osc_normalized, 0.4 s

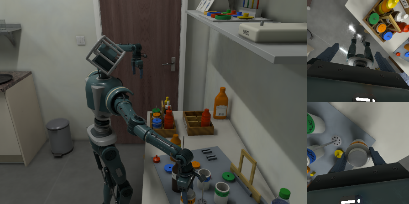R 102 -845 132, 7 -11 -99, -84 -54 0, 66. L 334 114 416, 0 0 -100, 0 -100 0, 110. Base. Camera -451 -1493 982, 45 79 -41, 86 -50 -1

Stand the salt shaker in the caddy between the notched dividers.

[0.054, 0.022, 0.559, -0.006, 0.006, 0.000, -0.14, 0.000, 0.000, 0.000, 0.000, 0.000, 0.000, -1.00, 0.000, 0.000, 0.000]
